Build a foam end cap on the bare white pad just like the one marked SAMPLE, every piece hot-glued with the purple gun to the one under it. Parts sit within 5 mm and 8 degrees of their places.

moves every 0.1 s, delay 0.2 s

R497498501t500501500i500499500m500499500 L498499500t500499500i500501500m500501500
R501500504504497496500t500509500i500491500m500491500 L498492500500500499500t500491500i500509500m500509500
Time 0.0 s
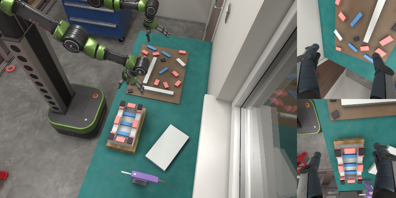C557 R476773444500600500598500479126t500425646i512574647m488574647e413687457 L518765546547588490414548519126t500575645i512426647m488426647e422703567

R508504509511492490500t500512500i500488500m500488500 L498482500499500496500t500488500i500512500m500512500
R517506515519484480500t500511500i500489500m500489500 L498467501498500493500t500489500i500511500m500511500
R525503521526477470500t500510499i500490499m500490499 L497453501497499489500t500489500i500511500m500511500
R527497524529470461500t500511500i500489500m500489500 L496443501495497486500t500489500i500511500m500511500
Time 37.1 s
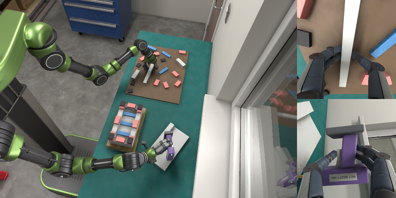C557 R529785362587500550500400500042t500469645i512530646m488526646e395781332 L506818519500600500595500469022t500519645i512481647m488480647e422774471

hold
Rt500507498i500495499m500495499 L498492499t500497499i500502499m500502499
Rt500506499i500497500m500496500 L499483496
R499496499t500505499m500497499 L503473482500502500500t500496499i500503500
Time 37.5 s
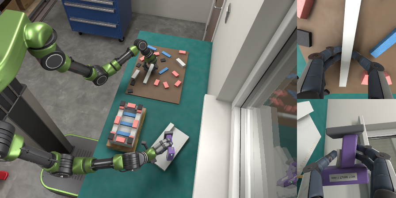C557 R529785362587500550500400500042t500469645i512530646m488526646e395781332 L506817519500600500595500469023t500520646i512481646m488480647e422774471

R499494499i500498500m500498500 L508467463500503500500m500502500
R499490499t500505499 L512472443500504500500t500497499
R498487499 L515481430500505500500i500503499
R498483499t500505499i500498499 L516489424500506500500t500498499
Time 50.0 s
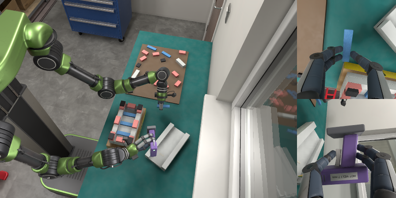C557 R505772362586500551500400500048t500466646i512532647m488528647e376787332 L521801429501600500492500400017t500517645i512483646m488483646e440770442

R481499480 L493500423500520500500
R481500481 L494501423499520500500
R481500481 L494501423499520500500
R481502481 L494502423499519500500i500501500
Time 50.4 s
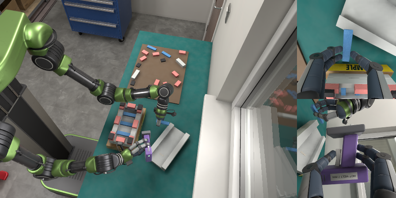C557 R498772355586500551500400500048t500466646i512532647m488528647e370788331 L519801402500600501467501406017t500517646i512483646m488483647e442767430

R482503482 L494507428499518500500
R484507484 L495513438499515500500
R488507488500501500500 L495517455499511500500
R493508494 L497515476t500500499
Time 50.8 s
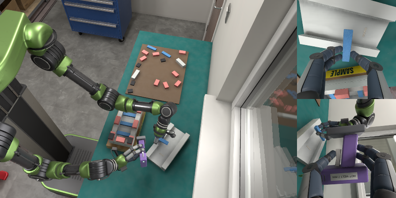C557 R492773348586500551500400500048t500466646i512532647m488528647e364789330 L518803375500600500445500416017t500517646i512483646m488483647e447761417

R496505498 L498510492
R498503501500500500500 L499505500500500499500
Lt500498500i500502500
Lt500497500m500502500
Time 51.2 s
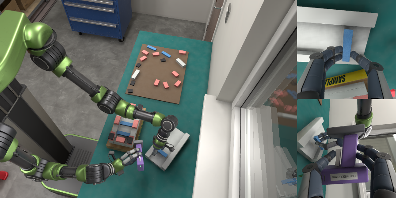C557 R489776345587500550500400500048t500466646i512532647m488528647e361789331 L517808363500600500438500422018t500518645i512483646m488483647e448756411

Li500503499
hold
Li500502499
Lm500501499
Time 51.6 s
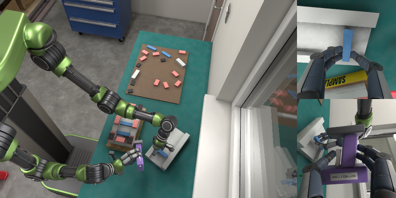C557 R489777345587500550500400500048t500466646i512532647m488528647e360789331 L517809363500600500438500422017t500517645i512483647m488483647e448756411

R499499502 L499499502t500499500i500501500
hold
L499499502
Lm500500501
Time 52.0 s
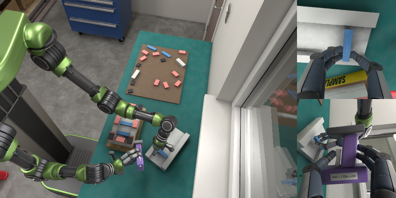C557 R489777345587500550500400500048t500466646i512532647m488528647e360789331 L517809363500600500438500422017t500517646i512484646m488484647e448757411

hold
hold
L500502500
L501505499499499500500i500501500m500501499
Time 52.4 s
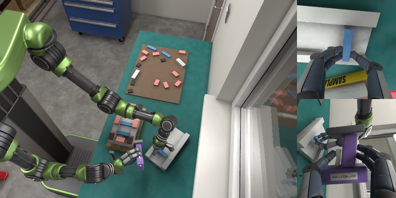C557 R489777346587500550500400500048t500466646i512532647m488528647e360789331 L517809363500600500438500422017t500517646i512483647m488483647e448757411

L501511499
L500516500
L499517501
L499514501
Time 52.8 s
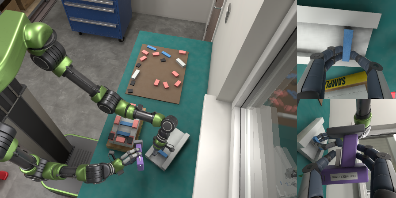C557 R489777345587500550500400500048t500466646i512532647m488528647e360789331 L518811363500600499438500421017t500517646i512483647m488483647e448756411

hold
L499502500
hold
hold
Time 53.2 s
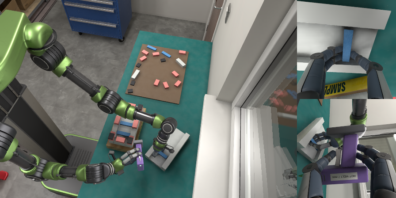C557 R489777345587500550500400500048t500466646i512532647m488528647e360789331 L518816363500600499438499421017t500517646i512483647m488483647e449756411

Lt500499500i500501500
Lt500501500i500501500
Lt500502500i500498500m500498500
Lt500503500i500497500m500497500
Lt500504500i500495500m500495500
Lt500509500i500491500m500492500
Lt500514500i500487500m500489500
Lt500512499i500487499
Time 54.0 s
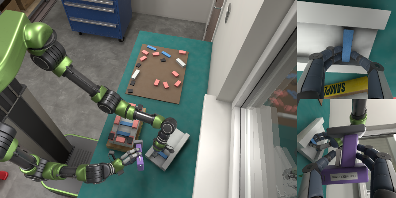C557 R489777345587500550500400500048t500466646i512532647m488528647e360789331 L518816363500600499438499421024t500520646i512480647m488480647e449756411

Lt500505499i500490499m500494500
Lt500499500i500496500m500496500
Li500502500
Li500504500
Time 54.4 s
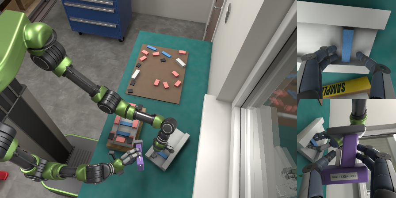C557 R489777345587500550500400500048t500466646i512532647m488528647e360789331 L518816363500600499438500421046t500532645i512468646m488471646e448756411

L499495501i500504500
L499489501
L501479507500498500500m500501500
L504470517500495500500m500502500
L508470535500490500500
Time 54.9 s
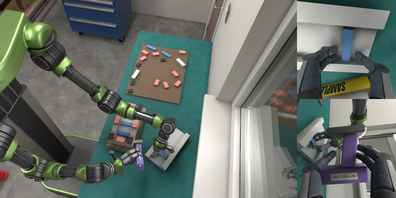C557 R489777345587500550500400500048t500466646i512532647m488528647e360789331 L518815363500600499438499421044t500530646i512470646m488469646e448756411

L512478554500485500500
L513487567500481500500
R500499501 L511493574500479500500
L509495575500478500500
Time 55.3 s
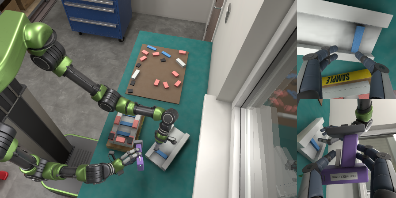C557 R489777345586500550500400500048t500466646i512532647m488528647e360789331 L520805373501600499447500415043t500530646i512471646m488471646e448759417

L505496575501478500500
L502497575501477500500
L498497575501477500500
L495498575500477501500
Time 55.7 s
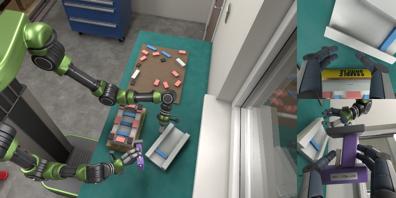C557 R489777346586500550500400500048t500466646i512532647m488528647e361789331 L524804399501600499471499404042t500530646i512471646m488471646e445765430

L491498575500477501500
L488498574500477500500
L485499573501477500500
L481499572501477500500
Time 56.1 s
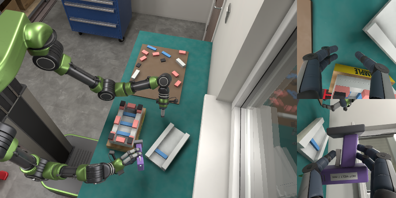C557 R489777346586500550500400500048t500466646i512532647m488528647e361789331 L524803423501600499495499400042t500530646i512471646m488471646e440770441

L477499571501476500500
L473500570501476500500
L470500568501476500500
L467500567501476500500
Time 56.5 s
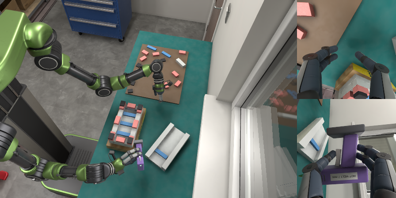C557 R489777346586500550500400500048t500466646i512532647m488528647e361789331 L517803452501600499527499404042t500530646i512471646m488471646e432774451

L464500565500475501500
R504496503 L461501563500475501500
R514490509500501500500 L458501560500475500500
R531488518500502500500 L454503558501475500500
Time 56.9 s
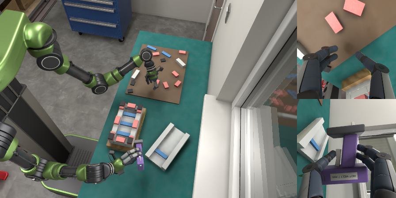C557 R489777346586500550500400500048t500466646i512532647m488528647e361789331 L506803476501600500555499416042t500530646i512471646m488471646e423778458

R549492528500503500500 L452504556501474500500
R557502532500503500500 L453509549501476501500
R554514532500503500500 L458517540501479501500
R540520523499503500500 L468520527501485501500
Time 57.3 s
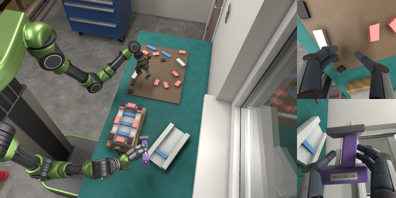C557 R499774351587500549500400500048t500466646i512532647m488528647e370788330 L491804497501600500578499437042t500530646i512471646m488471646e413781461

R521518513 L482517514
R506511503 L492510504500497500500
R499506499 L498504500
hold
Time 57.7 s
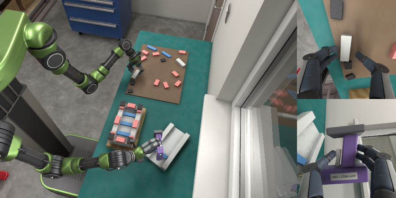C557 R515779361589500546500400500048t500466646i512532647m488528647e382786332 L479811509500600500589500455042t500530646i512471646m488471646e405784461

hold
hold
hold
hold
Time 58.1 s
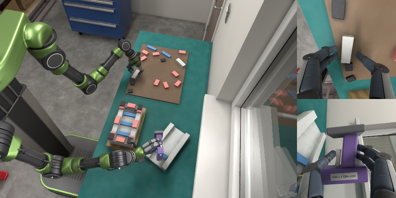C557 R515781361589500545500400500048t500466646i512532647m488528647e382786332 L479812509500600500589500455042t500530646i512471646m488471646e404784460

hold
R498498498 L499499498
hold
R499499498
R499499498
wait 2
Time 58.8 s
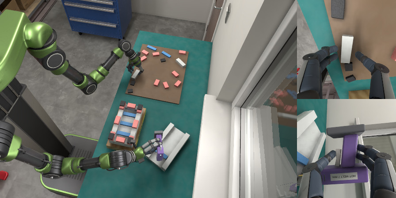C557 R515781360589500545500400500048t500466646i512532647m488528647e382786332 L479812509500600500589500455042t500530646i512471646m488471646e404784460

R497504500501500500500t500507499i500497500m500496499 L498505499t500496500i500503500m500504500
R497509500t500511498i500494500m500493498 L497512498501500500500t500495500i500510500m500510500
R497511500t500513497i500492499m500491498 L497514498t500495500i500506500m500505500
R497509500m500492498 L498511498t500495500i500504500m500505500
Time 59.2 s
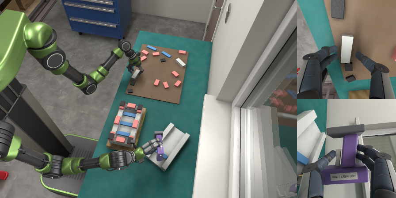C557 R515781360589500545500400500048t500466646i512532647m488528647e381786332 L479812509500600500589500455041t500529646i512471646m488471646e404784460

R493505504t500512497i500492498m500492498 L499506499t500495500i500503500m500503500
R488501508 Lt500497499i500502500
R484498511i500493499 Lt500498500i500502500
R484499511 L499499500t500497499m500502499
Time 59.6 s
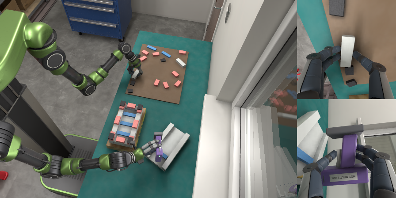C557 R514785361589500545500400500042t500469645i512530647m488526646e380787332 L479817508500600500589500455028t500523646i512478646m488478646e403785459

R488499507 Lt500494498i500504499m500505499
R494499503 Lt500491497i500506498m500507498
hold
hold
